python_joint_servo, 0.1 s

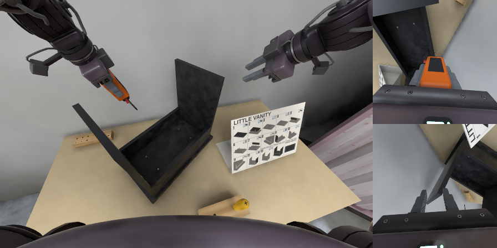R joints 110 68 -71 112 -77 12 63, 527 -208 1225, 55 42 -72, -83 29 -47, 36. L joints 153 50 -123 110 -78 29 89, 486 231 1193, 31 -10 -95, 81 55 21, 42. Torso joints 725. Base. Head 0 50. Camera 132 0 1432, 64 0 -77, 0 -100 0
right.servo_j([1.916, 1.180, -1.247, 1.957, -1.346, 0.214, 1.103])
right.gripper.move(0.036)
left.servo_j([2.662, 0.875, -2.148, 1.914, -1.370, 0.513, 1.549])
left.gripper.move(0.042)
torso.move(0.725)
base.move(0.000, 0.000, 0.000)
head.move(-0.001, 0.871)

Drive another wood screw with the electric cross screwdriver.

right.servo_j([1.916, 1.179, -1.247, 1.956, -1.347, 0.215, 1.103])
left.servo_j([2.639, 0.902, -2.227, 1.833, -1.392, 0.485, 1.534])
left.gripper.move(0.032)
